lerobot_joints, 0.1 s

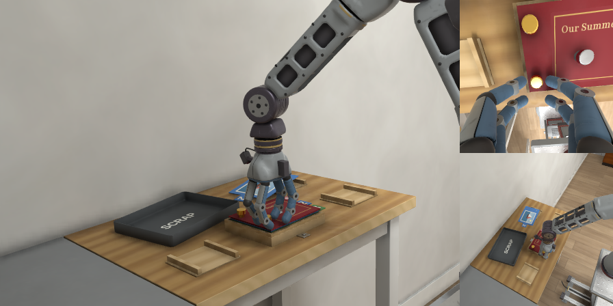R joints -20 18 116 0 46 114, 734 159 58, 0 0 -100, -8 -100 0, 29, tips 19 -23 146, 18 23 146, -18 22 146, -18 -23 147. Torso joints 374. Base. Camera -68 998 492, 72 -65 -24, -68 -73 -6
{"j1.pos": -20.0, "j2.pos": 18.4, "j3.pos": 116.0, "j4.pos": -0.1, "j5.pos": 45.8, "j6.pos": 114.4, "grip.pos": 23, "thumb_x.pos": 18.9, "thumb_y.pos": -22.7, "thumb_z.pos": 146.3, "index_x.pos": 18.4, "index_y.pos": 22.7, "index_z.pos": 146.3, "middle_x.pos": -18.4, "middle_y.pos": 22.5, "middle_z.pos": 146.4, "ring_x.pos": -18.4, "ring_y.pos": -22.6, "ring_z.pos": 146.5, "t1.pos": 373.7, "forward.pos": 0.0, "left.pos": 0.0, "turn_left.pos": 0.0}

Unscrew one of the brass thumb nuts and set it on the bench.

{"j1.pos": -21.0, "j2.pos": 18.8, "j3.pos": 115.3, "j4.pos": -0.4, "j5.pos": 45.8, "j6.pos": 147.6, "grip.pos": 20, "thumb_x.pos": 18.9, "thumb_y.pos": -19.7, "thumb_z.pos": 146.3, "index_x.pos": 18.4, "index_y.pos": 19.7, "index_z.pos": 146.3, "middle_x.pos": -18.4, "middle_y.pos": 19.5, "middle_z.pos": 146.4, "ring_x.pos": -18.4, "ring_y.pos": -19.5, "ring_z.pos": 146.5, "t1.pos": 373.7, "forward.pos": -0.1, "left.pos": 0.0, "turn_left.pos": 0.0}
